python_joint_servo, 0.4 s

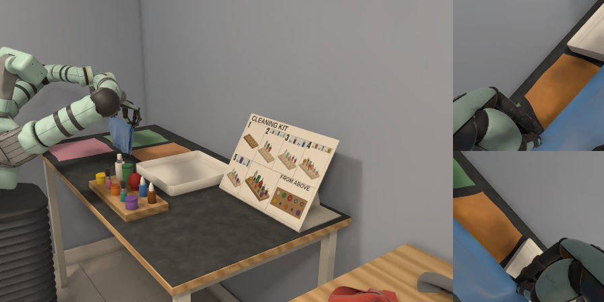R joints 129 61 -83 109 110 -96 107, 567 -78 994, 0 -1 -100, 100 1 0, 0, tips 12 38 102, 18 43 105, 4 44 104. L joints 128 66 -82 111 109 -96 105, 566 119 993, 0 -1 -100, -100 0 0, 0, tips 11 -35 103, 18 -40 105, 3 -43 103. Torso joints 110. Base. Camera -100 -1700 1461, 54 78 -32, 82 -57 0
right.servo_j([2.253, 1.070, -1.447, 1.896, 1.914, -1.680, 1.860])
right.gripper.move(0.000)
right.move_thumb(0.012, 0.038, 0.102)
right.move_index(0.018, 0.043, 0.105)
right.move_middle(0.004, 0.044, 0.104)
left.servo_j([2.227, 1.149, -1.429, 1.938, 1.908, -1.678, 1.828])
left.gripper.move(0.000)
left.move_thumb(0.011, -0.035, 0.103)
left.move_index(0.018, -0.040, 0.105)
left.move_middle(0.003, -0.043, 0.103)
torso.move(0.110)
base.move(0.000, 0.000, 0.000)

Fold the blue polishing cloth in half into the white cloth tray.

right.servo_j([2.251, 1.073, -1.446, 1.897, 1.913, -1.679, 1.858])
right.move_thumb(0.017, 0.063, 0.088)
right.move_index(0.016, 0.021, 0.093)
right.move_middle(0.004, 0.036, 0.099)
left.servo_j([2.228, 1.148, -1.430, 1.937, 1.908, -1.679, 1.828])
left.move_thumb(0.017, -0.062, 0.087)
left.move_index(0.014, -0.017, 0.091)
left.move_middle(0.004, -0.037, 0.100)
base.move(-0.002, -0.089, 0.000)
